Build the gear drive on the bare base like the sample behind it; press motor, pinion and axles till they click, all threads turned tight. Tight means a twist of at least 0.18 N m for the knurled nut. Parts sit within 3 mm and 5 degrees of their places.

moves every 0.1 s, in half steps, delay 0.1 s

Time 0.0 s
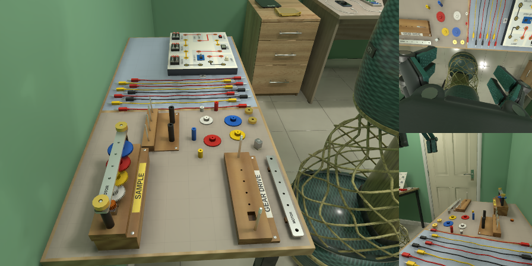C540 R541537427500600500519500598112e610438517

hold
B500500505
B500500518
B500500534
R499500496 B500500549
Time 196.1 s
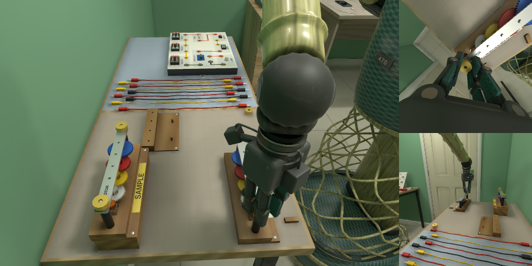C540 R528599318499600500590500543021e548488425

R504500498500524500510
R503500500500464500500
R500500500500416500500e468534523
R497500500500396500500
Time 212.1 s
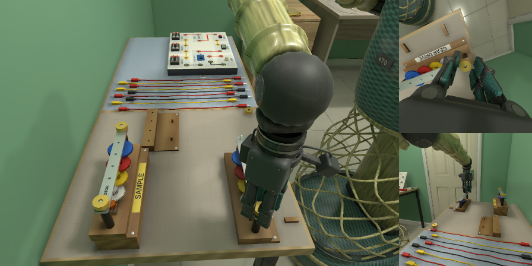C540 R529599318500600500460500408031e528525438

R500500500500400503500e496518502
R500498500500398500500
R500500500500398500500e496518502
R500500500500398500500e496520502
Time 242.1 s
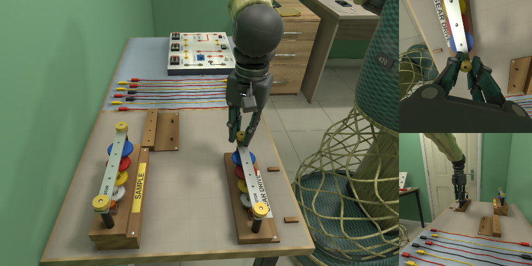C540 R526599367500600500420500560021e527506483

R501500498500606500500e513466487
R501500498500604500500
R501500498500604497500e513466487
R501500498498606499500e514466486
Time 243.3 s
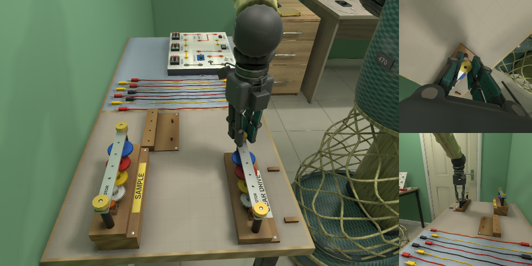C540 R526599367500600500591500541021e538482472

R501500498500414500500e474544525
R499500502500394500500e473548527
R499498502500392500500e475546524
R500500500502394501500e478544521
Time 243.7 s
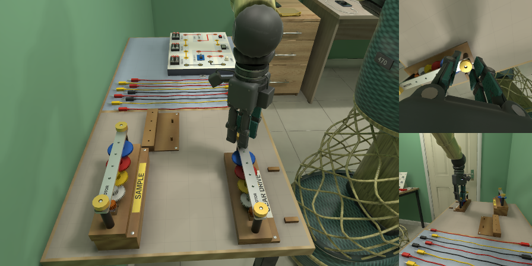C540 R526599367500600500541500591031e532492477

R500500500499394502500
R500500500500396500500e483538515
R500500500502396501500e483540512
R500500497500398500500e484538513
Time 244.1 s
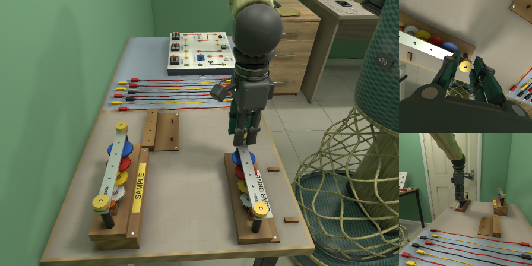C540 R526599367500600500463500593031e528501481

R501500498500398500500e487534513
R502500501499398502500e488532511
R500500500500398500500e490530510
R500500500502400501500e491528508
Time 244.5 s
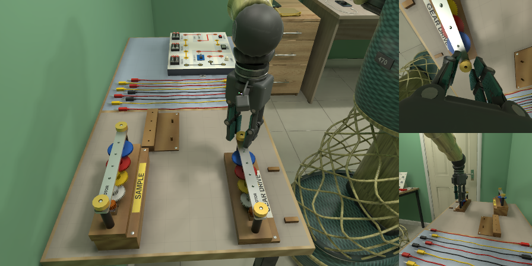C540 R526599367500600500408500540031e526508483

R500500500502400501500e491530508
R500500500500398500500
R500500500500398500500e492526506
R500500500499398502500e492530506
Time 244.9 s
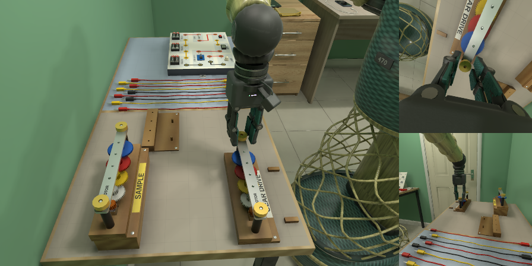C540 R526599367500600500407500464031e524514485

R500500500499398502500e494526508
R500500500500398500500e495522503
R501500498500398500500e495522503
R501500498502398501500e495522503
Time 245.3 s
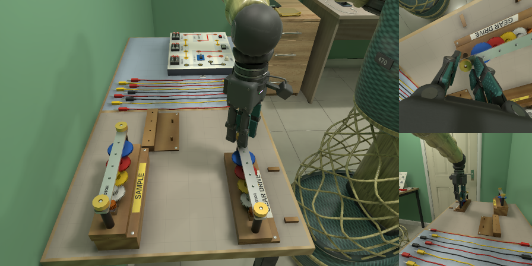C540 R526599367500600500459500409031e523519486

R500500500502400501500e495522503
R500500500500400500500e496518505
R500500500500398500500e496520505
R500500500499398502500e496520505
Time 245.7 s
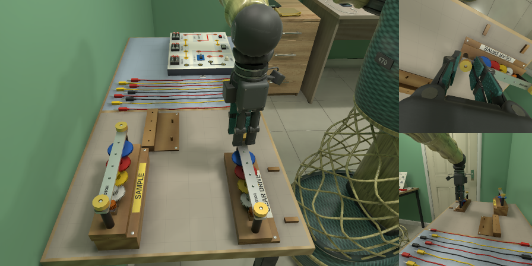C540 R526599367500600500534500406031e522524486

R500500500499398502500e496520505
R500500500500398500500
R501500498502400501500e497516500
R501500498502406501500
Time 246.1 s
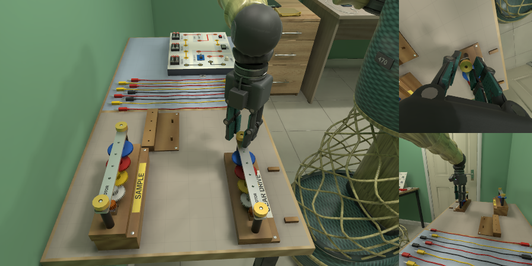C540 R526599367500600500590500457031e521528487

R502500501500442500500e499510502
R500498500500480500500
R500500500
hold
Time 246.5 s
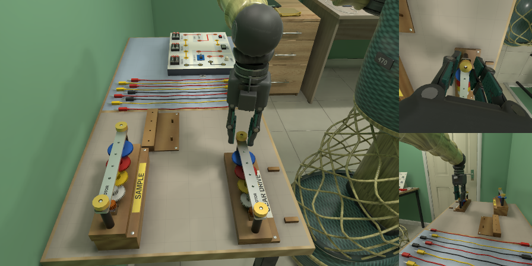C540 R526599367500600500598500483031e521529487

R500500500500508500487
R500500500500542500500e500496503
R500500500500580500500
R498500499500598500500e503484500
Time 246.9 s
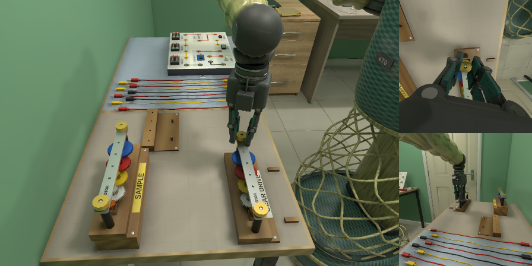C540 R526599367500600500588500453021e521527487

R498498499500602500500e503486500
R498498499500602500495e503484500
R500498500500602500500e503482500
R500498500500602500500
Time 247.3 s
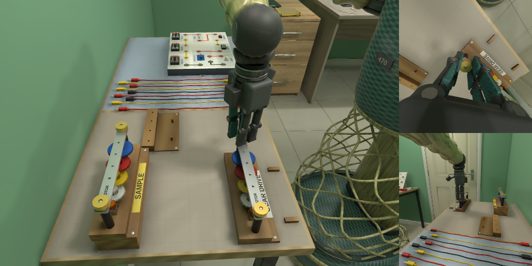C540 R526599367500600500530500405021e522524486

R498498499500602500500e504478498
R498498499500602500500
R498498499500600500500e504482498
R500498500500600500500
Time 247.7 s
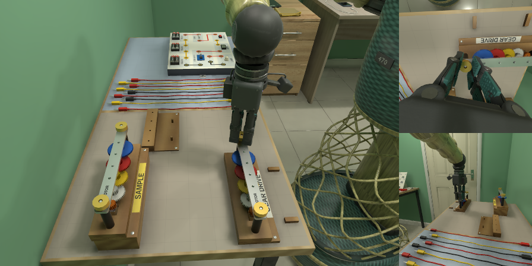C540 R526599367500600500455500411021e523519486

R500498500500600500500e505478497
R500498500500602500500
R500498500500602500500e507476495
R500498500500602500500
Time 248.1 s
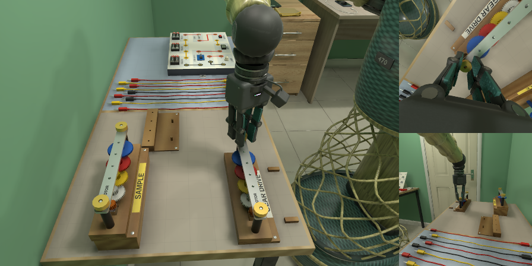C540 R526599367500600500405500468021e524514485

R500498500500600500500e508474494
R500498500500600500500
R500498500500602500500e509472492
R500498500500602500500
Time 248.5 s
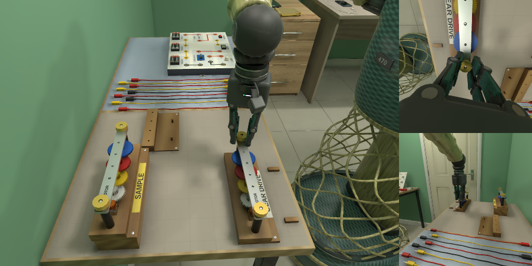C540 R526599367500600500410500543021e526508483

R500498500500600500500e510470490
R501498498501600498500
R501498498501604498500e513466487
R501498498500606500500e513466487
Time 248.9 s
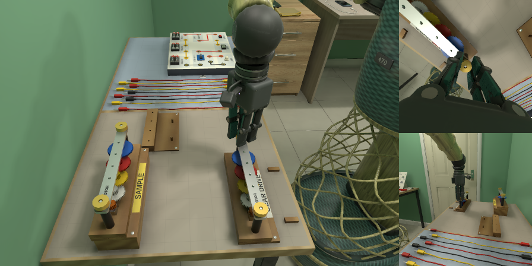C540 R526599367500600500466500594021e528501481

R501498498500606500500
R501498498500604500500e518460484
R501498498500606500500e517464485
R501498498500606500500
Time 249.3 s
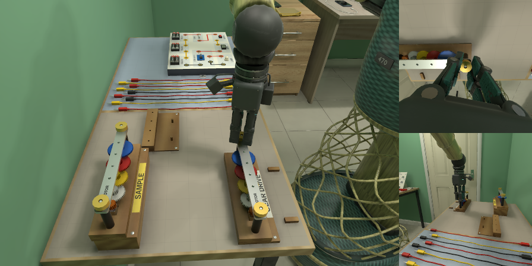C540 R526599367500600500544500590021e532493477

R501498498500606500500e523456478
R501498498500598500500
R501498498500566500500
R501498498500524500510e504492495
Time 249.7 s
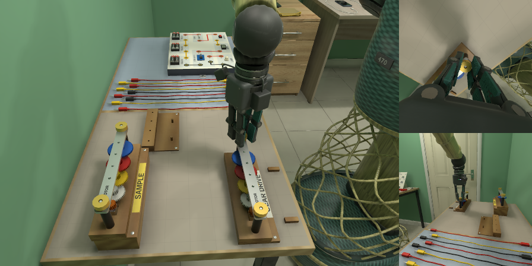C540 R526599367500600500591500542021e537484473

R501498498500464500500
R501498498500416500500e478538521
R500500500500396500500e474550525
R499500502500392500500e475548524
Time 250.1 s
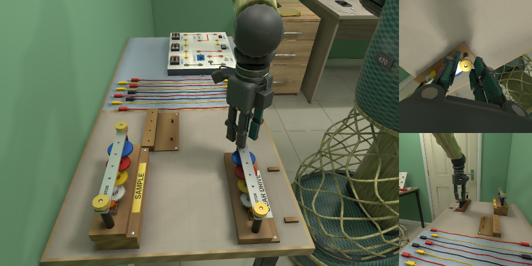C540 R526599367500600500560500580031e533491476

R500500500500394500500e478542521
R500500500499394502500e480540518
R500500500499396502500e483540517
R500500500502396501500e484540513
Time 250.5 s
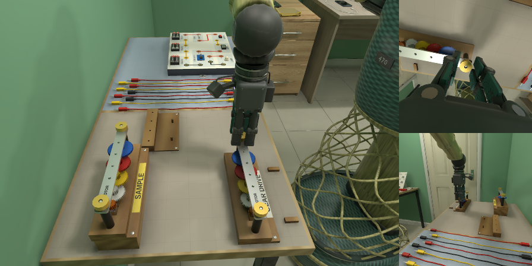C540 R526599367500600499483501599031e529500481

R500500500502398501500
R500500500500400500500e488532511
R500500500500398500500e488534511
R500502500500398500500e490532510
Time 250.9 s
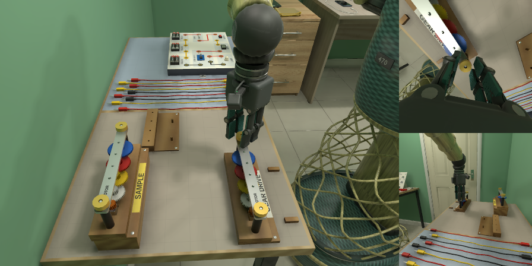C540 R526599367500600500419500558031e526507483

R501500498499400502500e491530508
R501500498500398503500e491528508
R500498500502398501500e492524506
R500500500500400500500e492526506
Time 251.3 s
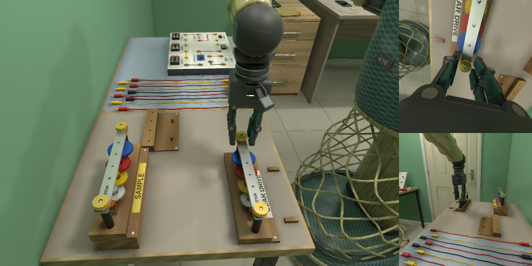C540 R526599367500600500401500484031e524513484

R500500500500400500500e493526505
R500500500502398501500e493524505
R500500500500398500500
R500500500500398500500e495522506
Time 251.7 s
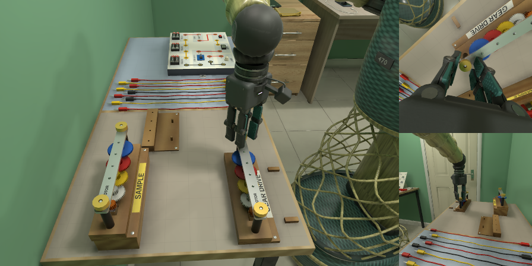C540 R526599367500600500441500420031e523518486

R502500501499398502500e495526506
R500500500499398502500e496522502
R500500500502400501500e496518502
R501500498502400501500e496520502
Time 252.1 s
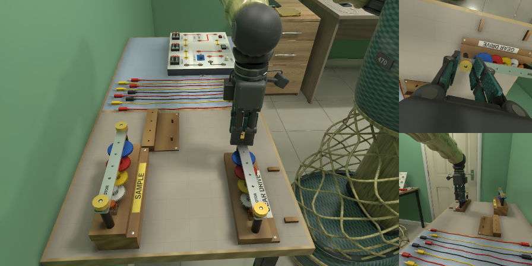C540 R526599367500600500514500401031e522523486

R501500498500398500500e496520502
R500500500500398500500e496520505
R500500500500398500500
R500500500500398500500e497516503
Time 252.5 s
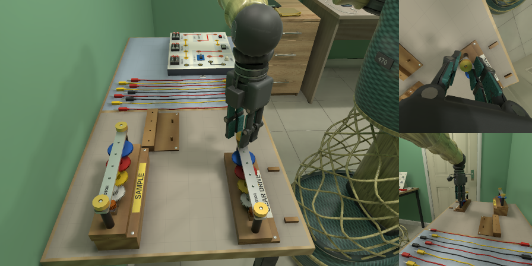C540 R526599367500600500579500439031e521527487

R500498500500402500500e497516503
R500500500500438500500
R500500500499478502500
hold
